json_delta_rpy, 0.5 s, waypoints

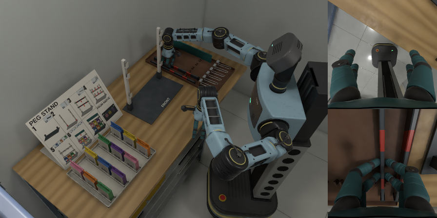R 557 -504 803, 0 0 -100, 48 88 0, 8, tips 19 -11 131, 19 13 131, -19 12 131, -19 -12 131. L 365 85 974, 6 -5 -100, 2 -100 5, 112, tips 19 66 131, 19 -66 131, -19 -66 131, -19 66 131. Base. Camera 447 858 2015, 6 -63 -77, -99 -10 0

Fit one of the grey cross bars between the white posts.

{"right": {"grip": 0.00, "thumb": {"thumb_x": -0.7, "thumb_y": 30.6, "thumb_z": -19.0}, "index": {"index_x": 0.0, "index_y": -41.6, "index_z": -29.1}, "middle": {"middle_x": 0.0, "middle_y": -41.7, "middle_z": -31.0}, "ring": {"ring_x": 0.0, "ring_y": 42.5, "ring_z": -31.5}}, "left": {"position": {"x": -0.2, "y": 0.1, "z": 0.1}}, "base": {"forward": 0.1, "left": 0.1, "turn_left": 0.0}}
